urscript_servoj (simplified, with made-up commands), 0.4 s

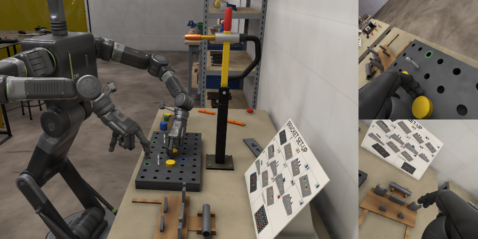R joints 106 79 -109 112 -111 56 -140, 462 -382 222, 0 0 -100, 100 0 0, 96, tips 15 -12 123, 24 105 124, 6 106 125, -10 40 66, -22 39 60. L joints 72 23 -99 69 114 -47 -63, 477 22 16, -1 0 -100, 7 100 0, 46, tips 15 -16 124, 24 -77 125, 6 -77 125, -10 -40 65, -22 -39 59. Torso joints 381. Base. Camera 834 -1127 670, -25 89 -39, 96 28 0
right: servoj([1.8535, 1.3758, -1.9022, 1.9546, -1.9440, 0.9754, -2.4355])
right: rq_move(0)
right: set_thumb([0.015, -0.012, 0.123])
right: set_index([0.024, 0.105, 0.124])
right: set_middle([0.006, 0.106, 0.125])
right: set_ring([-0.010, 0.040, 0.066])
right: set_little([-0.022, 0.039, 0.060])
left: servoj([1.2492, 0.3947, -1.7223, 1.2127, 1.9863, -0.8164, -1.0954])
left: rq_move(132)
left: set_thumb([0.015, -0.016, 0.124])
left: set_index([0.024, -0.077, 0.125])
left: set_middle([0.006, -0.077, 0.125])
left: set_ring([-0.010, -0.040, 0.065])
left: set_little([-0.022, -0.039, 0.059])
set_torso([0.381])
set_base([0.000, 0.000, 0.0000])

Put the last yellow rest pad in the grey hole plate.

right: servoj([1.8528, 1.3755, -1.9027, 1.9569, -1.9468, 0.9755, -2.4323])
right: set_index([0.023, 0.106, 0.124])
right: set_ring([-0.009, 0.040, 0.066])
right: set_little([-0.021, 0.039, 0.060])
left: servoj([1.3557, 0.5683, -1.7295, 1.4259, 2.0095, -0.8760, -1.0689])
left: rq_move(133)
